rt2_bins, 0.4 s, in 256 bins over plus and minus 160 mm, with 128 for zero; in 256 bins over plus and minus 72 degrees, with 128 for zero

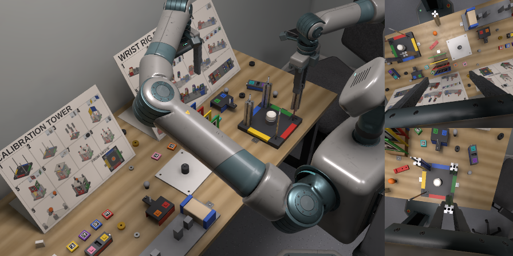R 438 -272 182, 1 0 -100, 14 -99 0, 25. L 649 99 311, 0 0 -100, 0 100 0, 128. Base. Camera -248 848 1275, 53 -46 -71, -68 -73 -3

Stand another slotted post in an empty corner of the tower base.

0 128 128 92 128 128 128 252 128 128 128 128 128 128 0 128 128 128
